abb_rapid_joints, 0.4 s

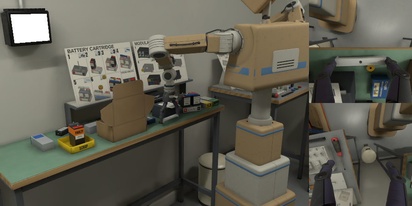R joints -44 136 27 117 -52 16 61, 341 -376 178, 0 0 -100, 0 100 0, 126, tips 0 -74 146, 0 74 147. L joints 91 64 -121 115 -62 -12 62, 288 396 41, 0 0 -100, -24 97 0, 117, tips 0 67 146, 0 -66 147. Torso joints 621. Base. Camera -1062 1305 602, 82 -50 -28, -52 -85 -2
T_ROB_R: MoveAbsJ [-44.3,135.9,26.7,117.2,-51.9,15.6,60.8], vmax, fine, tool0;
T_ROB_R: g_MoveTo 126.1;
T_ROB_R: Set_thumb [0.0,-74.4,146.1];
T_ROB_R: Set_index [0.0,73.6,146.7];
T_ROB_L: MoveAbsJ [91.4,63.6,-121.2,115.0,-61.9,-12.0,62.4], vmax, fine, tool0;
T_ROB_L: g_MoveTo 116.9;
T_ROB_L: Set_thumb [0.0,67.3,146.4];
T_ROB_L: Set_index [0.0,-66.3,147.3];
Set_torso [620.8];
Set_base [0.0,0.0,0.0];

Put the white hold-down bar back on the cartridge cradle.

T_ROB_L: MoveAbsJ [93.6,64.2,-120.3,116.8,-64.6,-10.8,63.8], vmax, fine, tool0;
T_ROB_L: g_MoveTo 102.0;
T_ROB_L: Set_thumb [0.0,29.4,147.9];
T_ROB_L: Set_index [0.0,-9.1,144.4];
